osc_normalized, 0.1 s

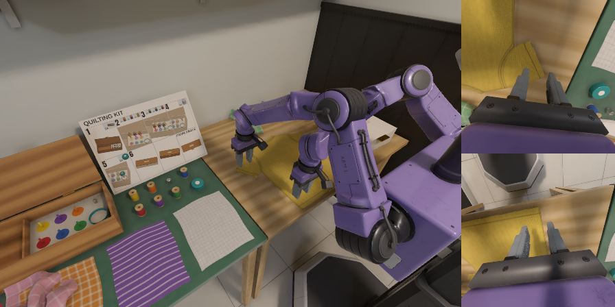R 311 165 73, 0 0 -100, -1 100 0, 36. L 548 242 73, 0 0 -100, -1 100 0, 36. Base. Camera 7 636 717, 63 -39 -67, -53 -84 -2

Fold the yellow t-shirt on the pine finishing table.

[-0.017, 0.001, -0.078, 0.000, 0.000, 0.000, 0.23, 0.007, 0.002, -0.082, 0.000, 0.000, 0.000, 0.23, 0.000, 0.000, 0.000]
